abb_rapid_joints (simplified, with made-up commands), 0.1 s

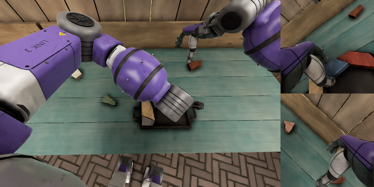R joints 100 38 -71 103 58 -70 35, 565 -60 170, 2 1 -100, 88 48 2, 86, tips 15 -4 124, 23 97 126, 7 97 125, -10 40 66. L joints 105 13 -109 122 41 -104 132, 389 -12 42, 2 0 -100, -94 -33 -2, 44, tips 16 -15 124, 24 -74 125, 6 -75 125, -10 -44 55. Torso joints 430. Base. Head 15 60. Camera 151 17 475, 48 13 -86, 26 -97 0
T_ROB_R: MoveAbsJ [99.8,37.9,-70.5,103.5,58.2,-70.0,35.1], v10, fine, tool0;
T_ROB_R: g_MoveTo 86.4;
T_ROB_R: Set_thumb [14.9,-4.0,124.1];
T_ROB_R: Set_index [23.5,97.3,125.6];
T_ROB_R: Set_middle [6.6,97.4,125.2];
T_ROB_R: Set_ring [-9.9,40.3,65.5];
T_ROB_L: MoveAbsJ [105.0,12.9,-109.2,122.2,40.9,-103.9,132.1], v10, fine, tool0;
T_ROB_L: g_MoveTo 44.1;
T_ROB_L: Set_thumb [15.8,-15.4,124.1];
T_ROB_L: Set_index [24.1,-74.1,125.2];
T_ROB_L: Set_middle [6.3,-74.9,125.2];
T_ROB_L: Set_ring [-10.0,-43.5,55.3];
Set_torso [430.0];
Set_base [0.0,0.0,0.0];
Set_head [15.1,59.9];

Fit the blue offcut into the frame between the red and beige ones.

T_ROB_R: g_MoveTo 87.0;
T_ROB_R: Set_index [23.5,97.4,125.5];
T_ROB_R: Set_middle [6.6,97.6,125.2];
T_ROB_R: Set_ring [-9.9,40.7,64.8];
T_ROB_L: MoveAbsJ [104.5,13.1,-109.8,121.6,40.0,-103.3,132.0], v50, fine, tool0;
T_ROB_L: g_MoveTo 29.2;
T_ROB_L: Set_thumb [15.8,-27.7,122.8];
T_ROB_L: Set_index [22.7,-68.5,124.2];
T_ROB_L: Set_middle [5.9,-68.9,123.3];
T_ROB_L: Set_ring [-10.0,-43.1,55.7];
Set_base [-0.2,0.2,0.0];
Set_head [15.1,59.7];
